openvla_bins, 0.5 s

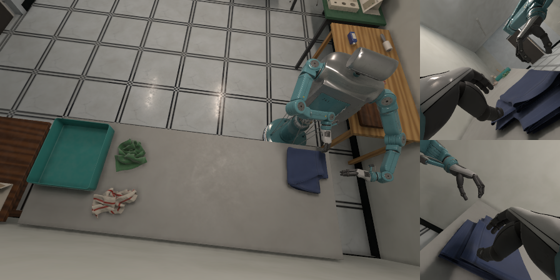R 803 54 1398, 8 69 72, -18 72 -67, 49, tips 15 15 124, 22 79 125, 4 79 125. L 894 228 1318, -71 21 67, 69 34 63, 49, tips 15 -15 124, 21 -79 125, 4 -79 125. Base. Camera 2195, 6 -38 -92

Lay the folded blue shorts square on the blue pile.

128 128 128 128 128 128 131 128 128 128 128 128 128 128 128 128 113 109 146 130 111 135 116 128 124 128 128 131 128 128 129 128 128 128 128
